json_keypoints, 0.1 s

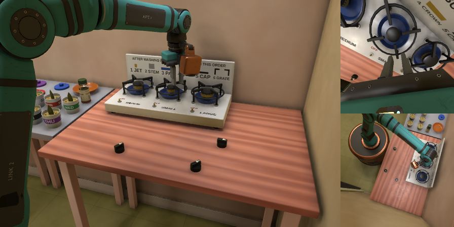R 811 34 133, 0 0 -100, 93 -37 0, 22. Camera 45 -569 522, 67 56 -48, 63 -77 -2
{"arm": {"points": [811.5, 34.7, 253.4, 791.4, 42.0, 133.4, 830.8, 26.4, 133.4]}}

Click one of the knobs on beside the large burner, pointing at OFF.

{"arm": {"points": [789.3, -21.7, 257.3, 768.4, -17.1, 137.3, 809.5, -27.3, 137.3]}}
